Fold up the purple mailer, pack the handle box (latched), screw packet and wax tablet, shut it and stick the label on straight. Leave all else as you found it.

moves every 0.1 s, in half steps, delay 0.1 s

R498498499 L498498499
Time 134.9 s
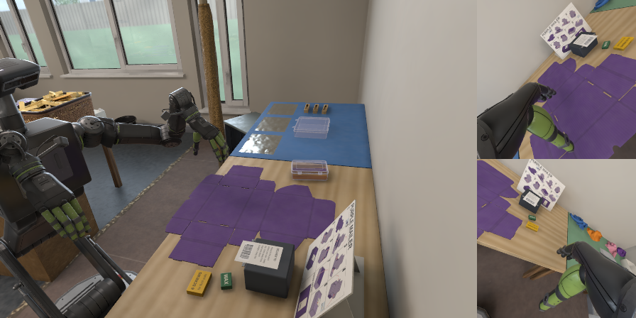C527 R389607396501600500585500447096t515488623i521606624m504606625r487607622l472604602e322573348 L465614489500600500415500553096t515512623i521394624m504394625r487393622l472396602e417617551

R496494498 L498492499
R496482500e500484500 L496480498e500484500
R498466499e500466500 L496466500e499468502
R498452499e500458500 L497452501e501458498
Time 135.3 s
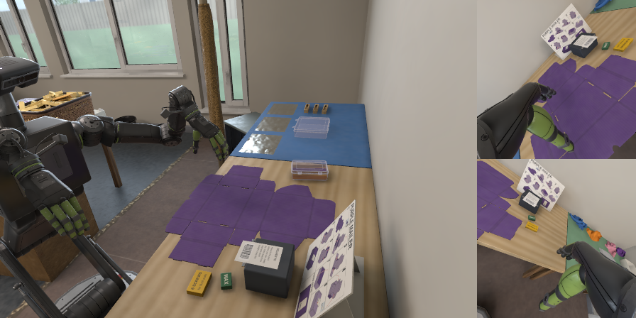C527 R389605396500600500585500447096t515488623i521606624m504606625r487607622l472604602e322571348 L465611489500600500415500553096t515512623i521394624m504394625r487393622l472396602e417615550

R496448500e500456500 L498448499e504456495
R497454501e500458500 L496452498e503456497
R498460499e500462500 L496458498e500462500
R496460498e500464500 L497460501e500462500
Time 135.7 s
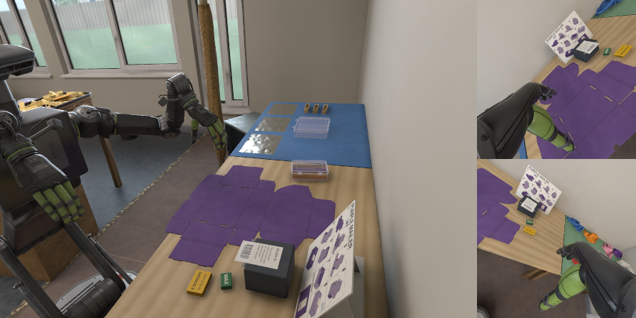C527 R389595396500600500585500447096t515488623i521606624m504606625r487607622l472604602e322561349 L465601489500600500415500553096t515512623i521394624m504394625r487393622l472396602e418606550

R496462498e500464500 L497460501e500464500
R498464499e500464500 L498462499e500464500
R497464501e500464500 L496462498e500464500
R496466500e501466498 L496466500e497466501
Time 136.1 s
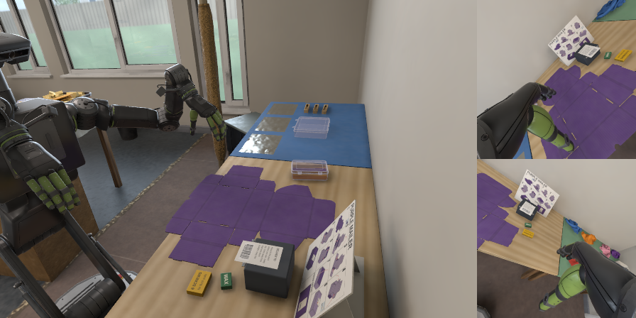C527 R389586396500600500585500447096t515488623i521606624m504606625r487607622l472604602e322553349 L465593489500600500415500553096t515512623i521394624m504394625r487393622l472396602e418598550

R496478500e501474498 L496476500e494474504
hold
L498498499
hold
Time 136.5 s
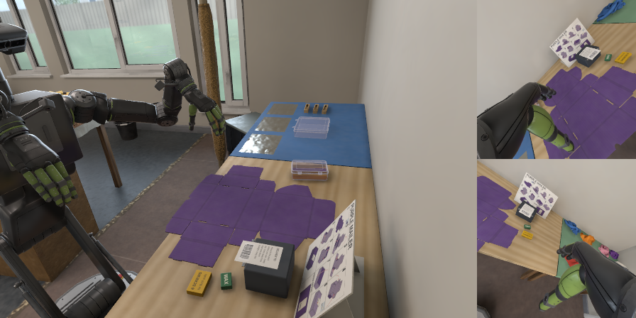C527 R389583396500600500585500447096t515488623i521606624m504606625r487607622l472604602e322548348 L465590489500600500415500553096t515512623i521394624m504394625r487393622l472396602e417592551

hold
hold
B500502501
B502509505
B505520512
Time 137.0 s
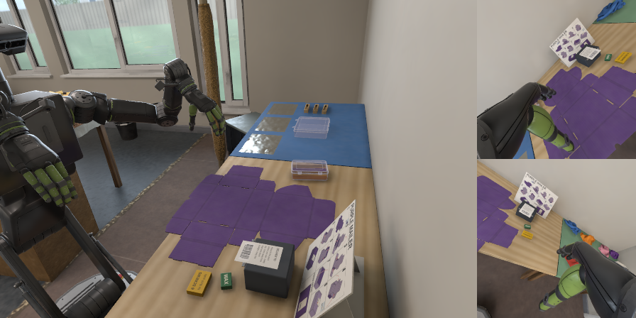C527 R389583396500600500585500447096t515488623i521606624m504606625r487607622l472604602e324548350 L465589490500600500415500553096t515512623i521394624m504394625r487393622l472396602e418592553

B507532518
R508498510 B509541523
B511549527
B512553530
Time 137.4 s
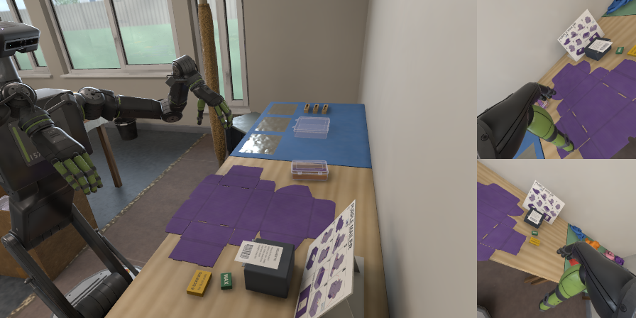C527 R402583409501600500587500452096t515488623i521606624m504606625r487607622l472604602e338548359 L473589506500600500413500549096t515512623i521394624m504394625r487393622l472396602e422592566

B512555532
B511555532
B511553530
B510549527
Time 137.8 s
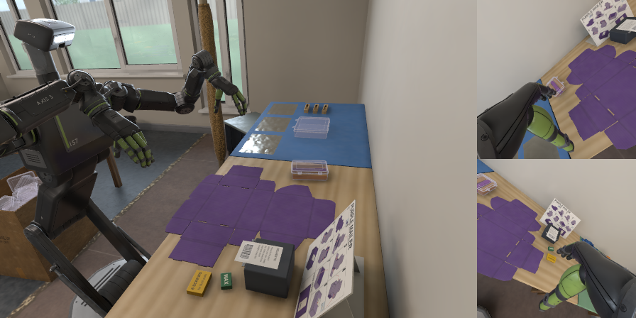C527 R425583436500600500592500460096t515488623i521606624m504606625r487607622l472604602e365548379 L486590540500600500408500540096t515512623i521394624m504394625r487393622l472396602e429592594

B509541524
B507533519
B505523513
B503511506
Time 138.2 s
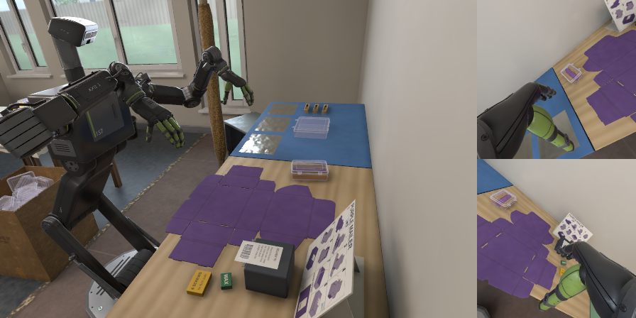C527 R440583459500600500594500467096t515488623i521606624m504606625r487607622l472604602e384548397 L493590567500600500406500533096t515512623i521394624m504394625r487393622l472396602e433592616

hold
hold
hold
hold
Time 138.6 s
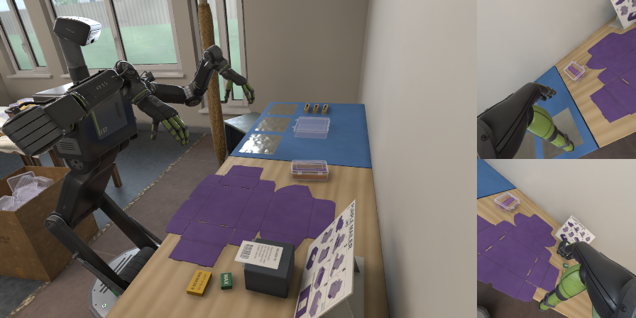C527 R442583461500600500595500468096t515488623i521606624m504606625r487607622l472604602e387548400 L494589570500600500405500532096t515512623i521394624m504394625r487393622l472396602e434592619

hold
hold
hold
hold
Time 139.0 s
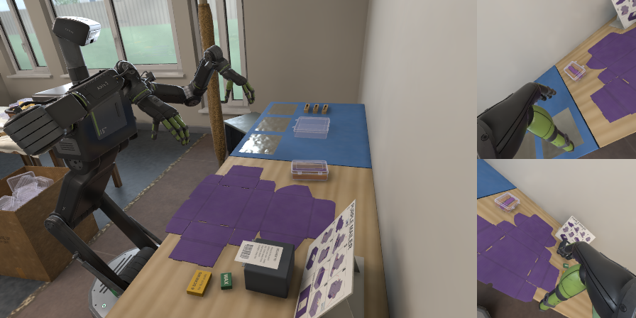C527 R442583462500600500595500468096t515488623i521606624m504606625r487607622l472604602e388548400 L494590571500600500405500532096t515512623i521394624m504394625r487393622l472396602e433592619

hold
Lm500502500
Li498500500m500519499r500511501l500502501
Li496500500m500544485r500542494l502524507
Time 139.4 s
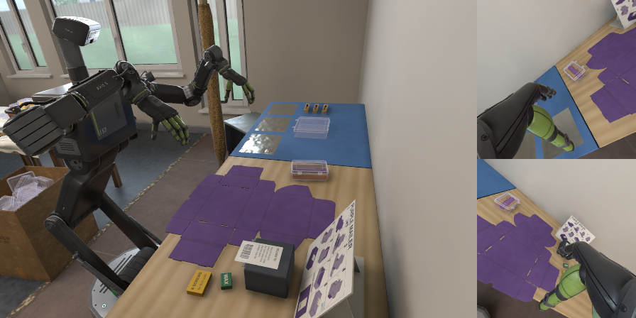C527 R442583462500600500595500468096t515488623i521606624m504606625r487607622l472604602e387548400 L494589570500600500405500532096t515512623i521394624m504394625r487393622l472396602e433592619

Li495500500m502555462r502563467l506554496
Lm502541456r503551448l507561468
Li498500500m502518469l505539455
Ll501511465
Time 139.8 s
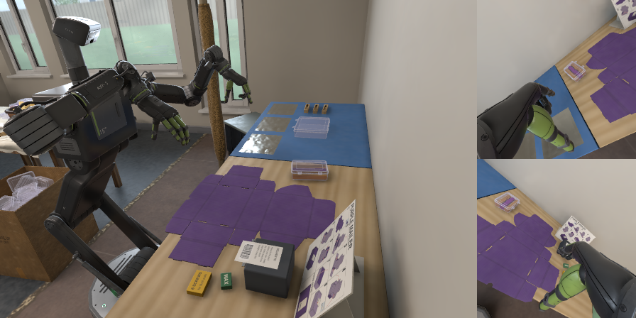C527 R442583462500600500595500468096t515488623i521606624m504606625r487607622l472604602e388548400 L494589571500600500405500532074t515512623i516395624m505452591r489457591l477450598e433592619

Lm500501494l500499484
Lm500500495r500500495l500499494
Rm500498500 Ll501500497
Ri498500500m500481499r500489501l500498501
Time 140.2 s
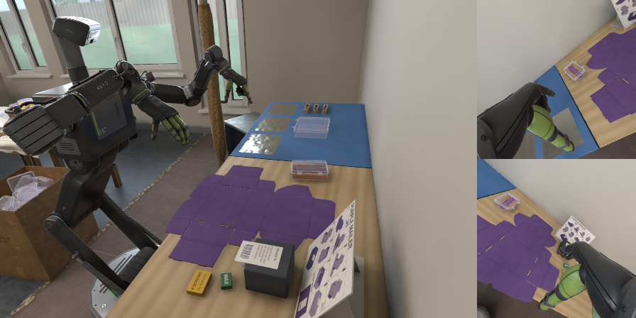C527 R442583462500600500595500468096t515488623i521606624m504606625r487607622l472604602e388548400 L494589571500600500405500532072t515512623i516395624m506456576r490460570l478461561e433592619

Ri496500500m500456485r500458494l502476507
Ri495500500m502445462r502437467l506446496
Rm502459456r503449447l507439468
Ri498500500m502482469r502476456l505461455
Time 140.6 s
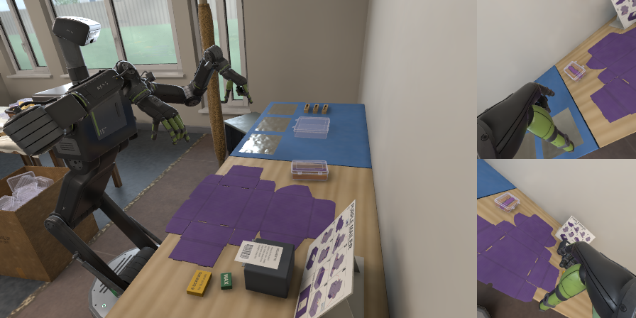C527 R442583462500600500595500468081t515488623i517606624m504562609r488563614l474577609e388548400 L494589571500600500405500532072t515512623i516395624m506456574r490460566l479461560e433592619

Rl501489465
Rm500499493r500500496l500501484
Rt500501500i500499500r500501495 L498498499t500499500i500501500
R509514491499494497500t500504501i500496501l501500497 L505512485501506498500t500496501i500504501l500500499
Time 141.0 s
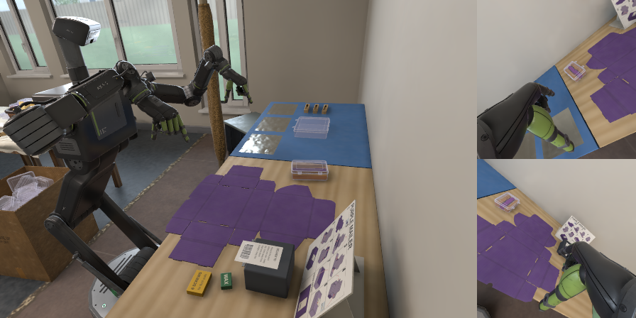C527 R442583462500600500595500468072t515488623i516605624m506544576r490539570l478539562e388548400 L494589571500600500405500532072t515512623i516395624m506456574r490460566l479461560e433592619

R526538477499482497500t500518504i500483504m500500497l501500497 L513534462499518497500t500482504i500518504m500500498r500499498l500500498
R539554467499476497500t500504501i500497501m500500499l500500499 L517548448498524495500t500496501i500503501m501500500r500499500l500500499
R543558465498474495500t500501500 L521550446498526495500t500499500i499500500m500500501
R540558466499474493500t500498500i500501500 L521550446498526495500t500502499i500498499m500500501l500500501
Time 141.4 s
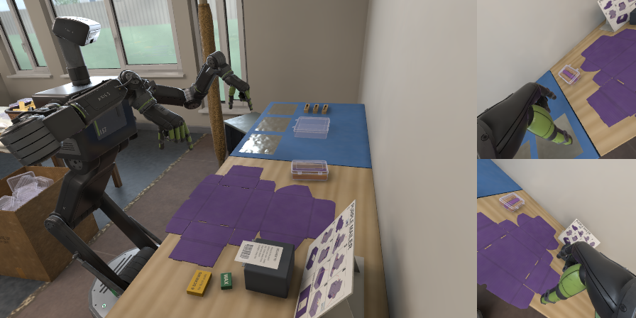C527 R449592457502600499598498481057t515498625i516596626m506544573r490540566l479539560e384557396 L498598562503600499411503545057t515502625i515404626m506456573r490460566l479461559e434598615

R540556466499474493500t500510502i500488502m500500498r500500498l501500498 L521550446499526493500t500491502i500511502m500500498r500500498l500500499
R540556466499474493500t500502500i500498500m500500501r500500501l501500500 L520550447499526493500t500498500i500502500m500500499r500501500l500500501
R540556466499474493500t500512501i500490501m500500499r500500499l501500498 L520548447498526495500t500487501i500511501m500500498r500500498l500500499
R542556466498474495500t500496498i500504498m500500502r500500501l500500501e486528492 L520550447498526495500t500503498i500497498m500500501r500500501l500500501
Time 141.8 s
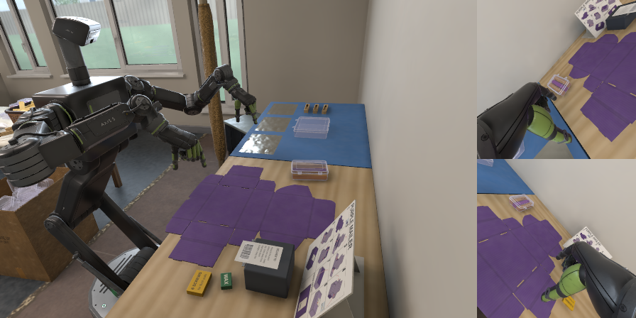C527 R457603450506600499600494499050t515502626i516590627m506544573r490540565l479539559e380564393 L503608552506600498420506560052t515499626i515409627m506456573r490460565l479461559e435602611

R542556466498474495500t500498498m500500501e491524496 L520550447499524493500t500502499i500499499
R542558466499474493500t500496498i500504498e493526497 L521552446498526495500t500503499i500498499m500500502
R542556466499476493500t500501499i500498499 L521550446498526495500t500498499i500503497
R542556466499476493500t500504499i500496498 L520550447499526493500
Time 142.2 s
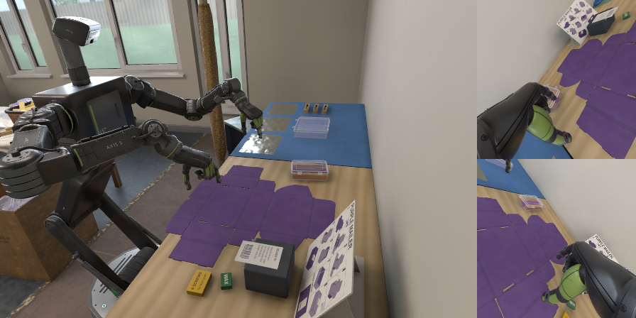C527 R467616443510600498598491519053t515500624i516593626m506543574r490540566l479539560e378570392 L508619540509600495434509574052t515499625i515408626m506456574r490460566l479461560e437608603

R541556468499474493500t500506496i500494495 L520550447499526493500t500497498i500504493
R541556468498474495500t500506493i500495493 L520550447498526495500t500495493i500504492
R541556468498474495500t500504493i500496492 L520550447498526495500t500495493i500504493
R542556466499474493500t499503493i499496492 L520550447498526495500t500497494i500504493
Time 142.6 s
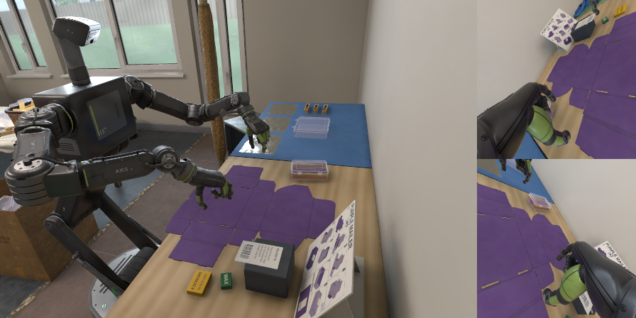C527 R477629436513599499592488537043t515507621i516586621m506543574r490540566l479539560e381576394 L513631528511599492450512586044t516494622i515415619m506456574r490460566l479461560e440611594

R541556468499474493500t500506495i500497498 L521550450496524494500t500495491i500504494
R538558469496474494500t500511497i500491499m500500498r500500498l500500498 L520552452497524492500t500495491i501504493
R535560472496474494500t501504494i501496493m501500500r500500501l501500500 L516556457499526493500t500495492i501504495
R524560480496476494500t501502494r500500501 L511556467498524495500t500495495
